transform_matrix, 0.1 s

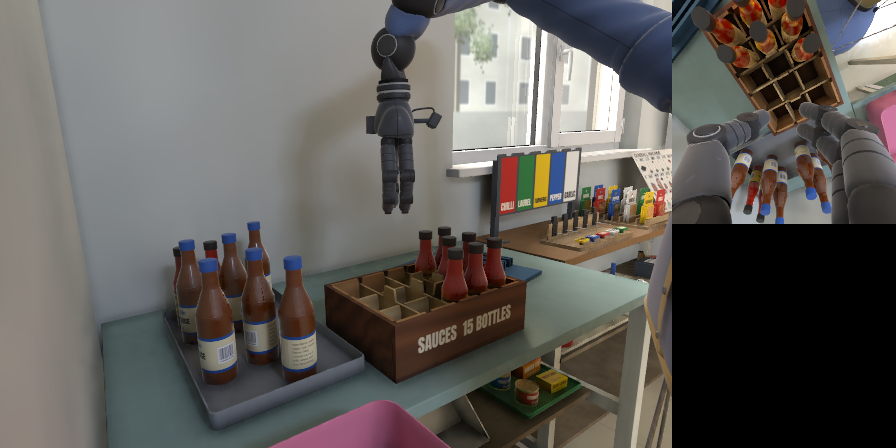R 562 -88 272, 0 1 -100, -50 87 0, 37, tips 0 -30 176, 15 29 178, -15 29 178. Base. Camera 261 600 387, 52 -83 -21, -85 -52 -4
matrix: -0.865 -0.501 0.001 0.562 -0.501 0.865 0.006 -0.088 -0.004 0.005 -1.000 0.272; gripper: 0.037; thumb: 0.000 -0.030 0.176; index: 0.015 0.029 0.178; middle: -0.015 0.029 0.178
base: 0.000 0.000 0.000

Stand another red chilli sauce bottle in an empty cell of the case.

matrix: -0.860 -0.510 0.001 0.612 -0.510 0.860 0.002 -0.073 -0.002 0.001 -1.000 0.273; gripper: 0.036
